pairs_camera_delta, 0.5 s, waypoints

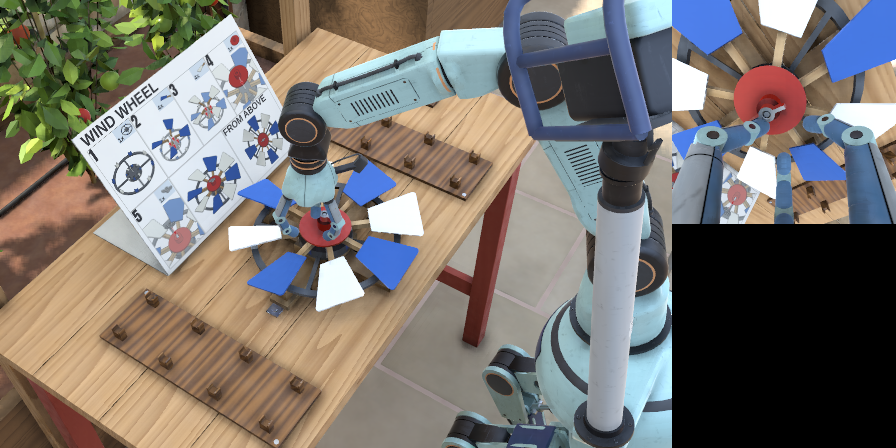R -41 1 1397, 2 66 75, -16 74 -65, 47, tips 0 -27 145, 29 17 146, -29 17 146. Base. Camera 1157, -2 -66 -75

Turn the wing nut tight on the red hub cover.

position x=+47 y=-2 z=+2 rotation rx=-0.3 ry=-18.3 rz=-20.6 grip=+5 thumb thumb_x=+0 thumb_y=-8 thumb_z=+1 index index_x=+0 index_y=+0 index_z=+0 middle middle_x=-1 middle_y=+1 middle_z=+0
